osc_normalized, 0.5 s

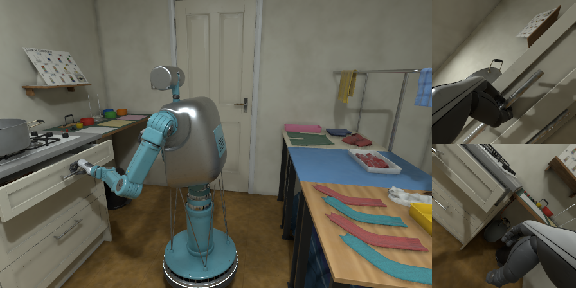R 500 -328 827, 6 0 -100, 100 3 6, 70, tips 15 5 124, 21 89 126, 4 89 125. L 667 174 800, 86 3 -51, -51 -1 -86, 0, tips 15 -38 124, 20 -47 124, 4 -49 122. Base. Camera -357 1182 1322, 20 -94 -29, -98 -21 0

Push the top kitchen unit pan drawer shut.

[0.000, 0.000, 0.000, 0.000, 0.000, 0.000, -0.46, 0.000, 0.000, 0.000, 0.000, 0.000, 0.000, 0.000, 0.000, 0.000, 0.410, 0.019, -0.002, 0.000, 0.000, 0.000, 1.00, 0.000, 0.000, 0.000, 0.000, 0.000, 0.000, 0.000, 0.000, 0.000, 0.000, 0.000, 0.000]
